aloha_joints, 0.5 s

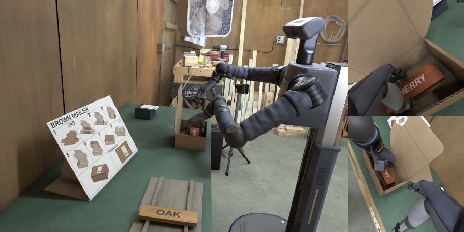R joints 71 63 -66 121 74 -71 22, 480 -208 173, -8 -6 -99, 82 56 -10, 96, tips 15 -12 123, 21 106 124, 4 106 125, -13 107 121, -28 104 102. L joints 52 15 -71 102 16 -94 74, 526 -10 47, 3 0 -100, -100 -5 -3, 48, tips 15 -15 124, 21 -78 125, 4 -78 125, -12 -78 122, -28 -88 110. Torso joints 692. Base. Camera 417 1315 579, 16 -94 -31, -98 -19 6
[0.906, 0.260, -1.239, 1.785, 0.287, -1.643, 1.288, 0.50, 0.015, -0.015, 0.124, 0.021, -0.078, 0.125, 0.004, -0.078, 0.125, -0.012, -0.078, 0.122, -0.028, -0.088, 0.110, 1.237, 1.094, -1.155, 2.109, 1.298, -1.242, 0.391, 1.00, 0.015, -0.012, 0.123, 0.021, 0.106, 0.124, 0.004, 0.106, 0.125, -0.013, 0.107, 0.121, -0.028, 0.104, 0.102, 0.692, 0.000, 0.000, 0.000]

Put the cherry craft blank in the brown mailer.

[0.906, 0.260, -1.238, 1.786, 0.289, -1.643, 1.288, 0.55, 0.015, -0.012, 0.124, 0.021, -0.081, 0.125, 0.004, -0.081, 0.125, -0.013, -0.081, 0.122, -0.028, -0.091, 0.109, 1.237, 1.093, -1.155, 2.109, 1.298, -1.242, 0.392, 0.66, 0.015, 0.013, 0.124, 0.021, 0.086, 0.125, 0.004, 0.087, 0.125, -0.013, 0.086, 0.121, -0.027, 0.090, 0.109, 0.692, 0.000, 0.000, 0.000]
